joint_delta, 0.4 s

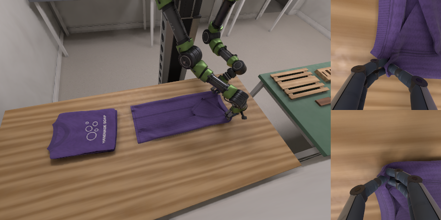R joints -34 34 50 33 -65 114, 561 160 820, 1 -5 -100, 0 -100 5, 0, tips 0 -3 143, 12 8 146, -12 9 146. L joints 6 -19 114 43 -98 89, 340 165 818, 0 -6 -100, 0 -100 6, 0, tips 0 13 144, 12 -5 145, -12 -5 147. Torso joints 669. Base. Camera 892 -459 1663, -49 22 -84, 29 95 8

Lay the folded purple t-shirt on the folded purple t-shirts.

R505489522512491499500t500526482i500476487m500476488 L483498514487502519499t500472484i500522487m500525485 B500500500
